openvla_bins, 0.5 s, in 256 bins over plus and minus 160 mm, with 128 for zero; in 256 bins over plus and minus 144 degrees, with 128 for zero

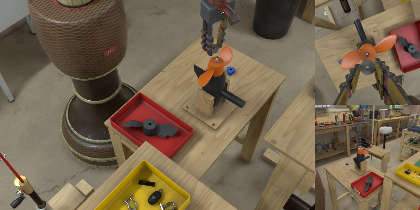R 182 -195 1181, 5 59 81, -86 43 -26, 34. Camera 1162, -4 -59 -81

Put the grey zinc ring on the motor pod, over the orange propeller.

132 134 124 128 128 128 0
